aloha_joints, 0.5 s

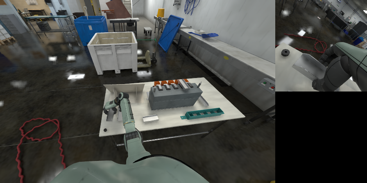R joints -51 29 72 41 -88 -72, 339 555 88, -6 9 -99, -58 81 10, 51, tips 20 21 149, 30 91 150, 8 90 150, -13 50 68. Torso joints 659. Base. Head 37 45. Camera 95 49 881, 57 42 -71, 60 -80 0
[-0.894, 0.511, 1.250, 0.718, -1.528, -1.250, 0.44, 0.020, 0.021, 0.149, 0.030, 0.091, 0.150, 0.008, 0.090, 0.150, -0.013, 0.050, 0.068, 0.659, 0.000, 0.000, 0.000, 0.639, 0.786]

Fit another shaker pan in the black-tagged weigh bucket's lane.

[-0.840, 0.454, 1.703, 0.508, -1.625, -0.666, 0.32, 0.021, 0.039, 0.146, 0.030, 0.082, 0.149, 0.008, 0.080, 0.148, -0.014, 0.052, 0.067, 0.659, 0.000, 0.000, 0.000, 0.639, 0.787]
